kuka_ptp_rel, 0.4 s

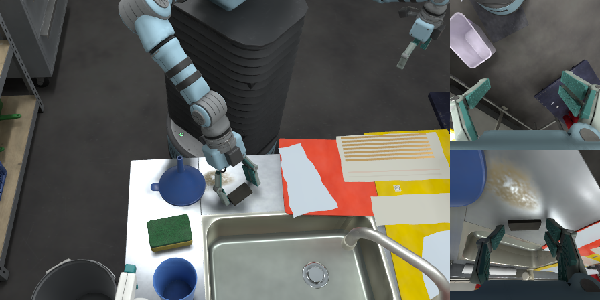R joints -38 119 90 -64 25 -168, 452 -500 816, 46 -3 -89, 16 99 5, 76. L joints 68 0 46 0 -114 0, 551 212 818, 0 0 -100, 0 100 0, 120. Torso joints 186. Camera 734 -935 1714, -35 46 -82, 76 65 4

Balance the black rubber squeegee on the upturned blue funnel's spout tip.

R: PTP_REL {A1 -0.12, A2 -0.03, A3 -0.17, A4 0.23, A5 -0.09, A6 -0.31}
R: GRIP(56.4)
